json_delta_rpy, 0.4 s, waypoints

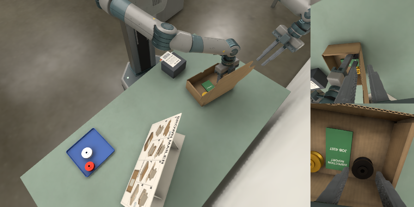R 701 152 42, 21 0 -98, 0 100 0, 62. L 767 277 234, -10 -47 -88, 99 0 -12, 24. Base. Camera 1050 -484 1000, -42 21 -88, 52 85 -5

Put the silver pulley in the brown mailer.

{"right": {"position": {"x": -3.5, "y": -36.0, "z": 79.2}, "rotation": {"roll": 0.1, "pitch": -0.7, "yaw": 0.0}}, "left": {"position": {"x": -0.2, "y": -0.1, "z": 0.2}, "rotation": {"roll": 0.1, "pitch": 0.0, "yaw": 0.0}}, "base": {"forward": 0.0, "left": 0.1, "turn_left": 0.0}}
